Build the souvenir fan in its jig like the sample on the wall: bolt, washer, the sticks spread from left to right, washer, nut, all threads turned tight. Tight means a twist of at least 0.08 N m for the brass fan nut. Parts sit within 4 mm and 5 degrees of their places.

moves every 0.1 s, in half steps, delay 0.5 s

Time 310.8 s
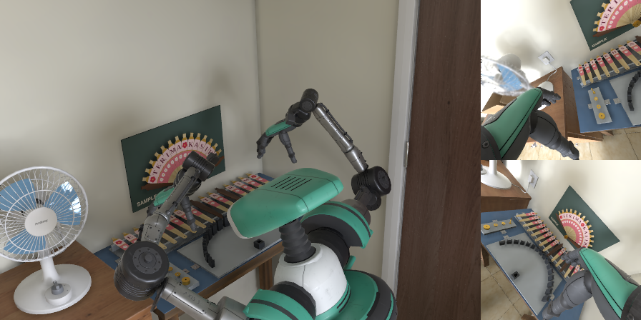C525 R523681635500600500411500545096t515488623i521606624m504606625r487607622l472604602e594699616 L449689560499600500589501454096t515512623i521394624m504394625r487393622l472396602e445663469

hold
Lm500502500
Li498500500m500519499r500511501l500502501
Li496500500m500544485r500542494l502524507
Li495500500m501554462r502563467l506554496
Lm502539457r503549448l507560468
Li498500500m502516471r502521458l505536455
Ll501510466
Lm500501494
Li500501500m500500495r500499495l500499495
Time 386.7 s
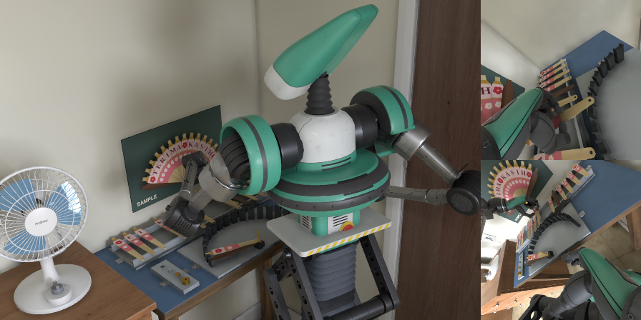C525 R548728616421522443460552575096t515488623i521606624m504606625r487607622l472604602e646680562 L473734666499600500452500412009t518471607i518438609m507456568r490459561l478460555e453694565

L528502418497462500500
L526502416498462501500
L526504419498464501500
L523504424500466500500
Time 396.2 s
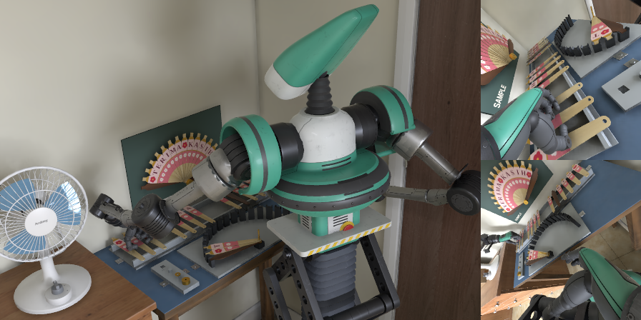C525 R548728616421522443460552575096t515488623i521606624m504606625r487607622l472604602e646680562 L406750626500600500427500432015t517474606i517432608m506457574r490460566l479461559e438680552

Lt500500499i501502499
Lt500499499i500502498m500500498r500500498l500500498
Lt500498499i500504498m501500497r500500497
Lt500497499m501500497r500500497l500500497
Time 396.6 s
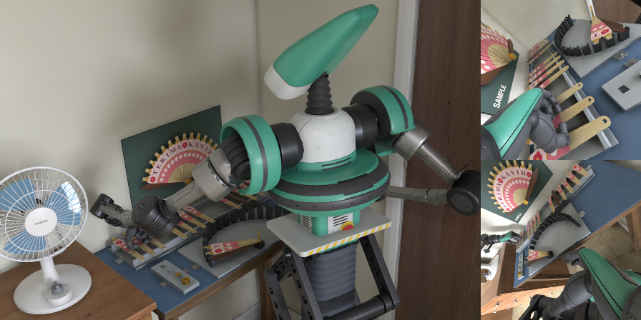C525 R548728616421522443460552575096t515488623i521606624m504606625r487607622l472604602e646680562 L406750627500600500427500432009t518471607i518438609m506457574r490460566l479461559e438680552

Lm500500497r500499498l500499498
hold
L500500500
L500494500m500499499r500499499l501500499
L500486500
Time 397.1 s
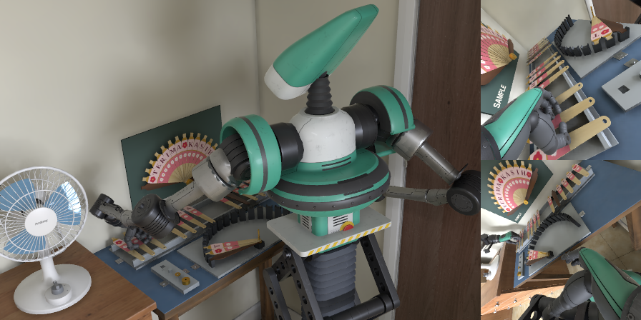C525 R548728616421522443460552575096t515488623i521606624m504606625r487607622l472604602e646680562 L406750627500600500427500432008t518471607i518438608m506457572r490460563l478461557e438680552

L500472500
L500458500
L504448495
L509446488
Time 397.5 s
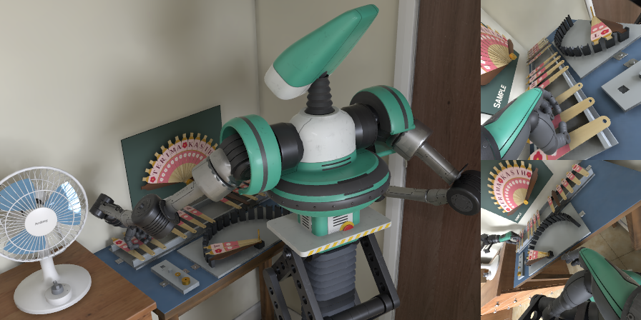C525 R548728616421522443460552575096t515488623i521606624m504606625r487607622l472604602e646680562 L406749626500600500427500432008t518470607i518438608m506456569r490459561l479460555e437680552

L522454476
L533468464
L541482455e497472427
L543492454e496466430
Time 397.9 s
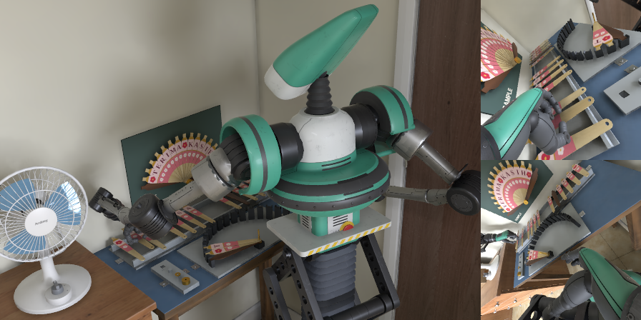C525 R548728616421522443460552575096t515488623i521606624m504606625r487607622l472604602e646680562 L406742626500600500427500432008t518470607i518438608m506456569r490458561l479460555e436678548

L535498463
L524502476
L511500489
hold
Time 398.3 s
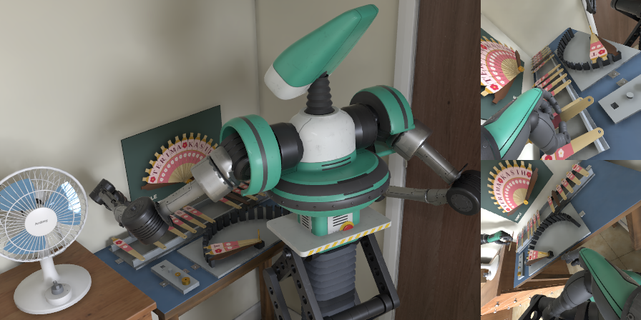C525 R548728616421522443460552575096t515488623i521606624m504606625r487607622l472604602e646680562 L412734619499600500427499432008t518470607i518438608m506456569r490458561l479460555e434673535

hold
hold
B499501498
B495505492
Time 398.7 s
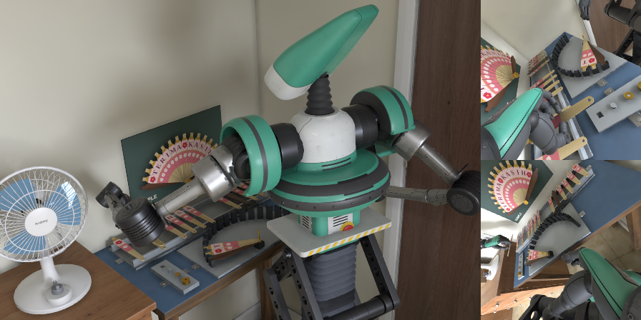C525 R548728616421522443460552575096t515488623i521606624m504606625r487607622l472604602e646680562 L418734614500600500427500432008t518470607i518438608m506456569r490458561l479460555e434669527

B492507488
B493506491
hold
hold
hold
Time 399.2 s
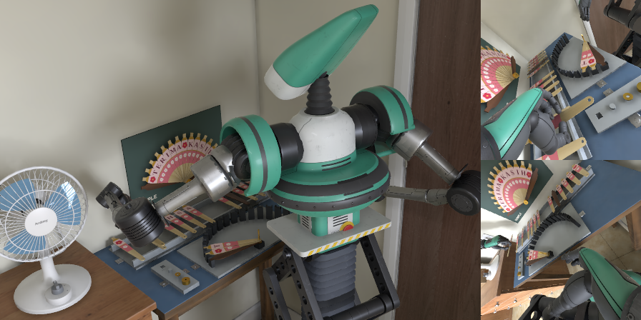C525 R548728616421522443460552575096t515488623i521606624m504606625r487607622l472604602e646680560 L418734614500600500427500432008t518470607i518438608m506456569r490458561l479460555e433669527

hold
hold
hold
hold
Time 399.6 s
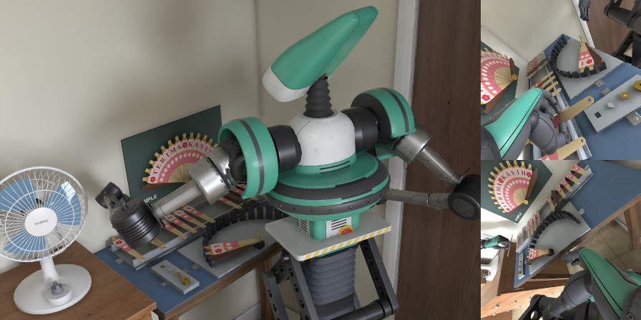C525 R548728612420522445462552577096t515488623i521606624m504606625r487607622l472604602e645680556 L418734613500600500425500434008t518470607i518438608m506456569r490458561l479460555e432669527

hold
hold
L510500502500496500500
L524500504500492500500
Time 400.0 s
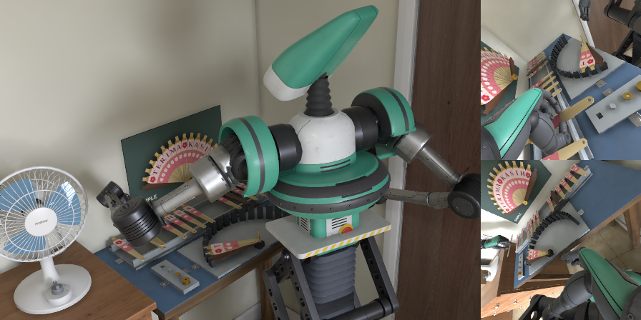C525 R548728614420522445462552576096t515488623i521606624m504606625r487607622l472604602e645680557 L418734614500600500425500434008t518470607i518438608m506456569r490458561l479460555e432669527

L545502508500484500500
L563502514500478500500
L581500517500470500500
L596500520500466500500
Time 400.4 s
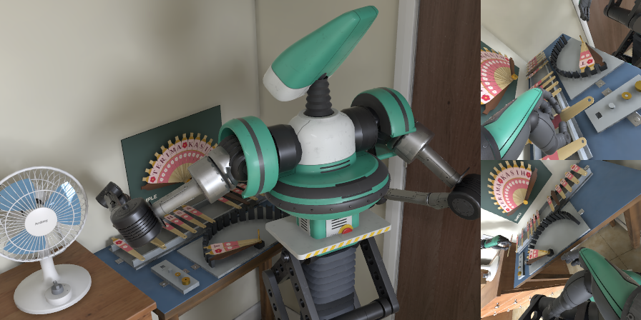C525 R548728613420522445462552576096t515488623i521606624m504606625r487607622l472604602e645680557 L418734614500600500426500433008t518470607i518438608m506456569r490458561l479460555e432669527

L603502519501464502500
L604502521500464500500
L604502521500464500500
L606502522502464499500
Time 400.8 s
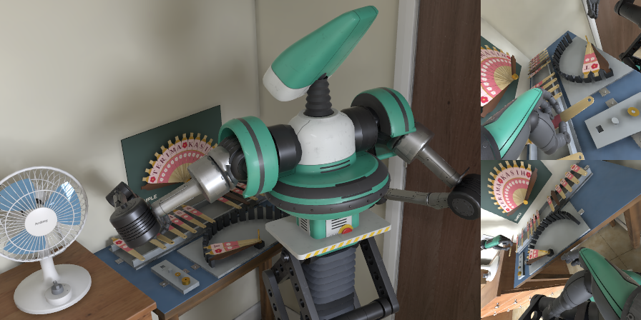C525 R548728613420522445462552576096t515488623i521606624m504606625r487607622l472604602e645680557 L428734616500600499434500424008t518470607i518438608m506456569r490458561l479460555e432665521

L606502522502464499500
L603502522500464500500
L597502522500464500500
L593502520501466502500
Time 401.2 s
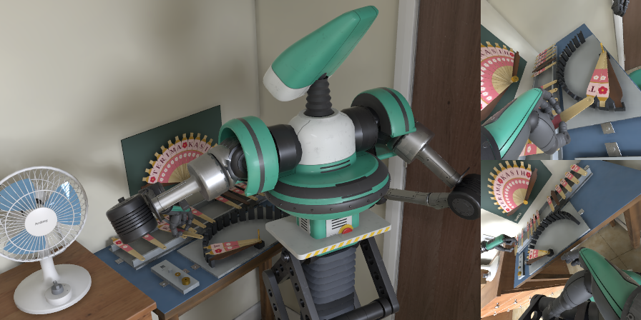C525 R548728613420522445462552576096t515488623i521606624m504606625r487607622l472604602e645680557 L449735619499600499455499410008t518470607i518438608m506456569r490458561l479460555e432663519

L578506517500472503500
L557506513498478501500
L532508508500486500500
L515506503
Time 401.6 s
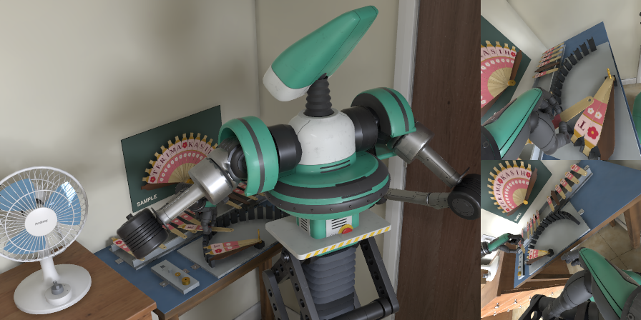C525 R548728613420522445462552576096t515488623i521606624m504606625r487607622l472604602e645680557 L471735623500600499479499402008t518470607i518438608m506456569r490458561l479460555e441680520

L506506501
hold
hold
hold
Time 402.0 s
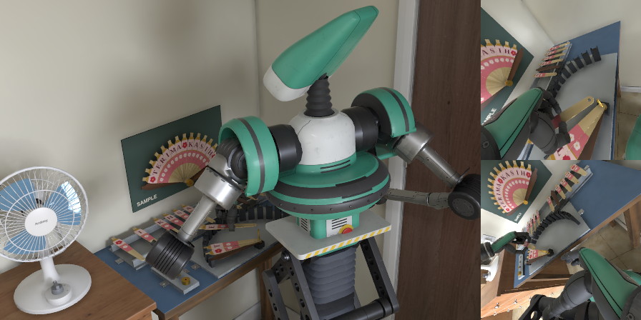C525 R548728613420522445462552576096t515488623i521606624m504606625r487607622l472604602e645680557 L486736626500600499498499400008t518470607i518438608m506456569r490458561l479460555e453693523

hold
hold
hold
L499504496500498503500
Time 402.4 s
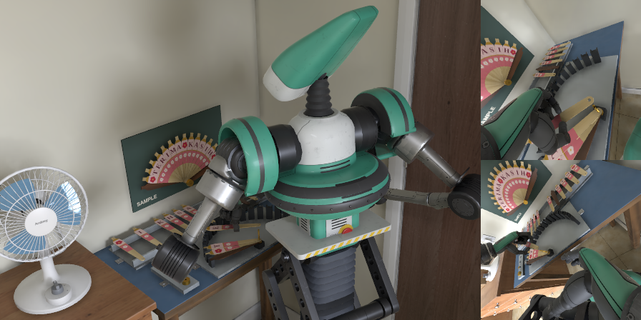C525 R548728613420522445462552576096t515488623i521606624m504606625r487607622l472604602e645680557 L487737626500600500499500400008t518470607i518438608m506456569r490458561l479460555e454694523

L499506493
L501508492501496504500
L500510490499496506500
L499512493
L500512497
L500512500
L500510500
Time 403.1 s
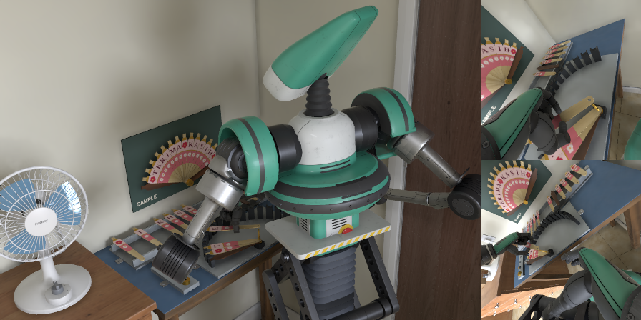C525 R548728613420522445462552576096t515488623i521606624m504606625r487607622l472604602e645680557 L487738625498600500501500400008t518470607i518438608m506456569r490458561l479460555e454694522

hold
hold
hold
L500510500
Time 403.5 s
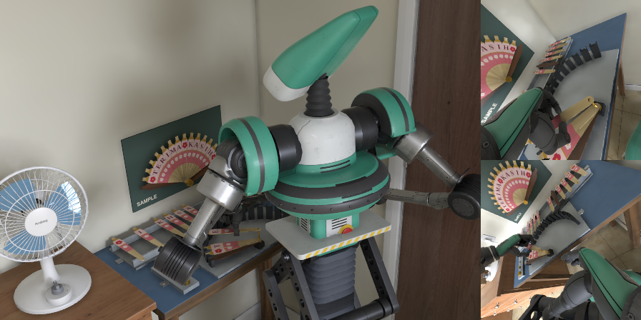C525 R548728613420522445462552576096t515488623i521606624m504606625r487607622l472604602e645680557 L487740624496600500502500400008t518470607i518438608m506456569r490458561l479460555e455694522

L500522500
L502532499
L500534497502500499500
L499526498
L498516501i501503499
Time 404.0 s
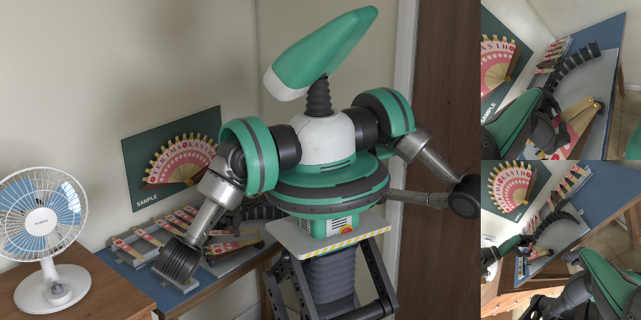C525 R548728613420522445462552576096t515488623i521606624m504606625r487607622l472604602e645680557 L487741624496600500502500400008t518470607i518438608m506456569r490458561l479460555e455694521

Lt500499500i500501500
L500502500t500501500i500499500
Lt500502500
Lt500503500i500498500
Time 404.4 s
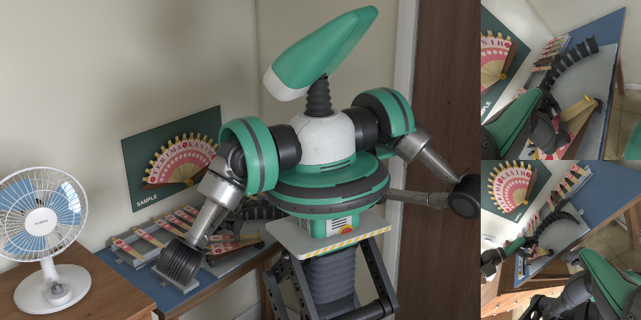C525 R548728613420522445462552576096t515488623i521606624m504606625r487607622l472604602e645680557 L487747624497600500502500400008t518470607i518438608m506456569r490458561l479460555e457695520

Lt499505500i499494500m500500501r500500501l500500501
Li499493499m500500503r500501503l500500502
Lm500500504
Lm500500504r500501503l500500502
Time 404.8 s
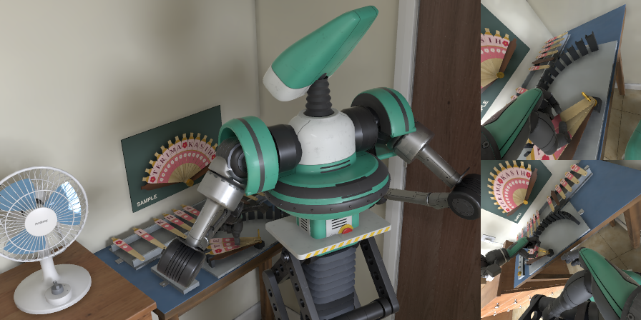C525 R548728613420522445462552576096t515488623i521606624m504606625r487607622l472604602e645680557 L487748624497600500502500400009t518471607i518437609m506456569r490458561l479460555e457695520

Ll500500502
Lr500500502
hold
Ll500501501
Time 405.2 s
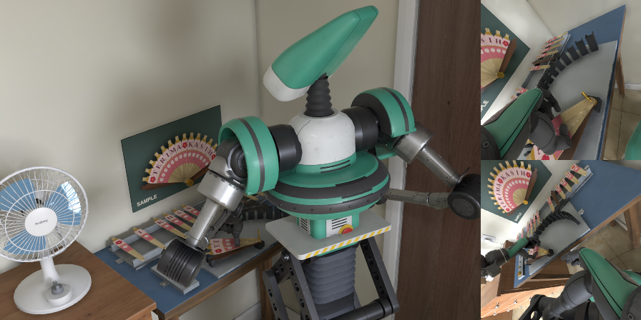C525 R548728613420522445462552576096t515488623i521606624m504606625r487607622l472604602e645680557 L487748624497600500502500400017t517476607i517431608m506456571r490459563l479460556e457695520

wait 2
L500494500
L500486500
L498472501
L498460501
L500454500
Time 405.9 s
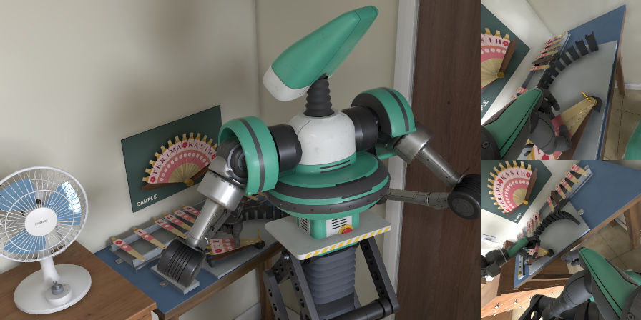C525 R548728613420522445462552576096t515488623i521606624m504606625r487607622l472604602e645680557 L487748624497600500502500400018t517476607i517430608m506456574r490460566l478461559e457695520

L501454502
L500464503
L500478500
L500490500
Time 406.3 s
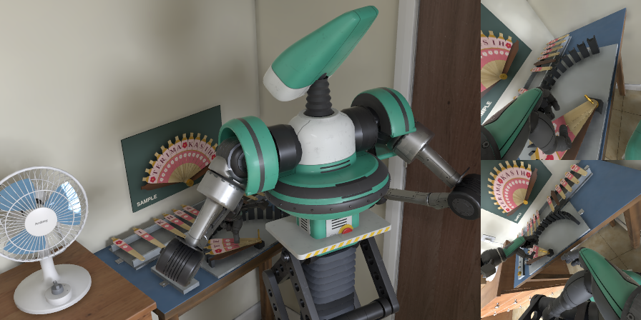C525 R548728613420522445462552576096t515488623i521606624m504606625r487607622l472604602e645680557 L486743624497600500502500400018t517476607i517430608m506456574r490460566l478461559e456694521

hold
L500500500
hold
hold
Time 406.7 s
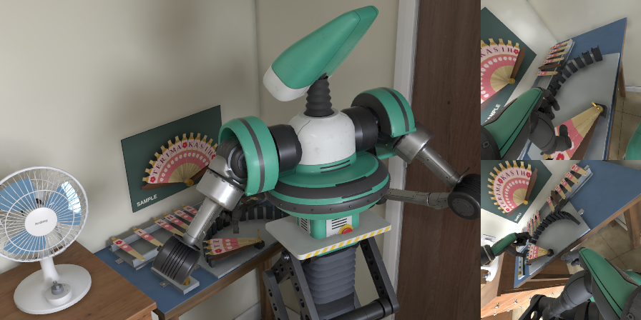C525 R548728613420522445462552576096t515488623i521606624m504606625r487607622l472604602e645680557 L487735624497600500502500400018t517476607i517430608m506456574r490460566l478461559e454694522

hold
B500498495
B501493482
B502487463
B503481448
B503478440
B503478441
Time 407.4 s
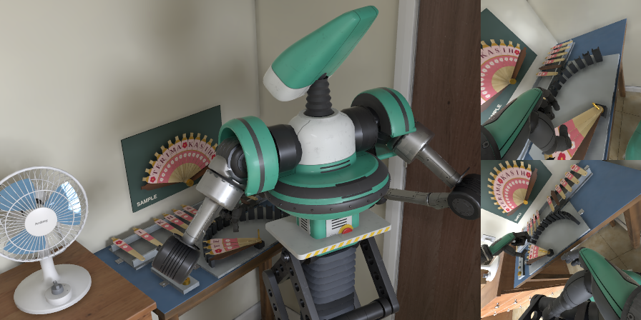C525 R548728613420522445462552576096t515488623i521606624m504606625r487607622l472604602e646680556 L487735624497600500502500400018t517476607i517430608m506456574r490460566l478461559e454693522

B502482450
B501488466
hold
hold
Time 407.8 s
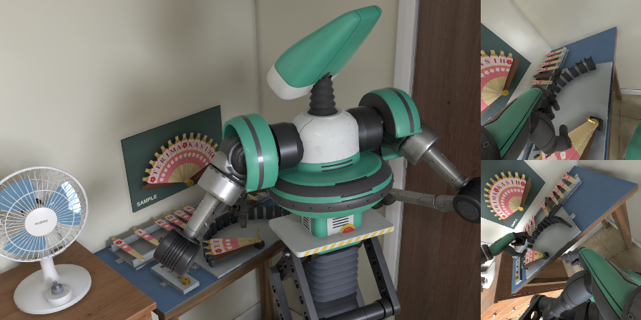C525 R558728616414522454471552580096t515488623i521606624m504606625r487607622l472604602e650680547 L499735634497600501491500400018t517476607i517430608m506456574r490460566l478461559e455693539

hold
hold
hold
hold
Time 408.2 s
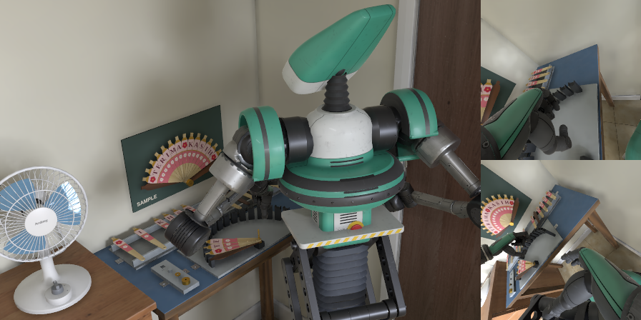C525 R572728618409522466481552583096t515488623i521606624m504606625r487607622l472604602e652680539 L515735643497600501478500402018t517476607i517430608m506456574r490460566l478461559e458694552

hold
hold
L499500502
L496502512500504500500
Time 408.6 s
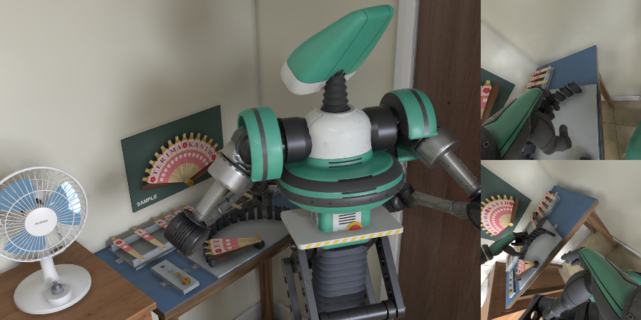C525 R571728618409522465481552583096t515488623i521606624m504606625r487607622l472604602e652680540 L513735643497600501478500402018t517476607i517430608m506456574r490460566l478461559e458693551

L494502528500508500500
L487504553500516500500
L480504575498524499500
L472504597500530497500
